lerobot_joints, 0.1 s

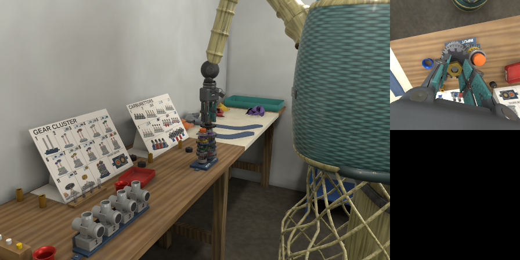R joints 147 29 -24 128 141 13 49, 477 -502 228, 0 0 -100, 73 68 0, 29. Torso joints 831. Base. Camera 421 992 601, 8 -96 -28, -100 -9 2
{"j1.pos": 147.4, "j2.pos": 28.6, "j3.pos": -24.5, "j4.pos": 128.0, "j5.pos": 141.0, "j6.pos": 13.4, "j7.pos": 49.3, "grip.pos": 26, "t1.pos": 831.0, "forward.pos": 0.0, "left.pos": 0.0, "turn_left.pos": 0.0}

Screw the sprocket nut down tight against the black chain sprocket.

{"j1.pos": 145.7, "j2.pos": 25.7, "j3.pos": -25.5, "j4.pos": 127.9, "j5.pos": 153.0, "j6.pos": 11.1, "j7.pos": 65.5, "grip.pos": 0, "t1.pos": 831.0, "forward.pos": 0.0, "left.pos": 0.0, "turn_left.pos": 0.0}
